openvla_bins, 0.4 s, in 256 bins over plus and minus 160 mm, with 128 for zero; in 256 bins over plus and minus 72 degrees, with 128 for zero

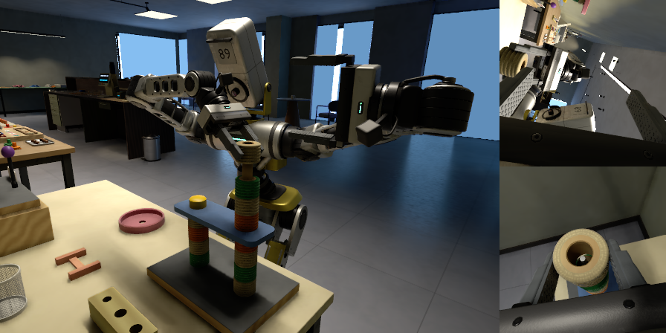R -4 -34 658, 54 77 -32, -68 19 -70, 54. L 80 -112 511, -86 -18 48, -3 -92 -40, 110. Base. Camera 533, 2 -96 -28

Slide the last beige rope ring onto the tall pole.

127 155 136 128 128 128 103 128 128 128 128 128 128 255 128 128 128
